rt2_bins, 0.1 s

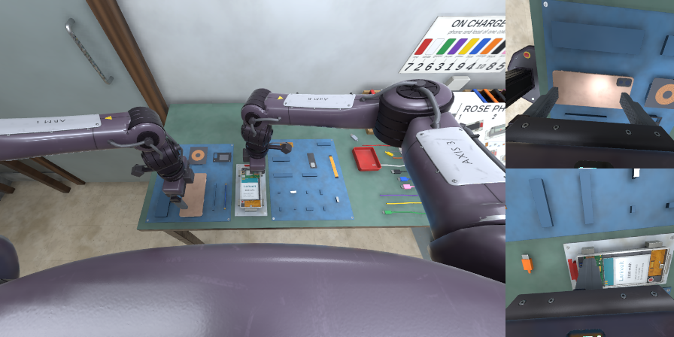R 472 -14 36, 0 -1 -100, -100 0 0, 0. L 385 217 59, 0 0 -100, 100 1 0, 104. Base. Head 0 60. Camera 124 2 659, 49 0 -87, 0 -100 0

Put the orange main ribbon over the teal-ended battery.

0 129 119 130 128 128 111 209 128 128 128 128 128 128 14 128 128 128 128 128
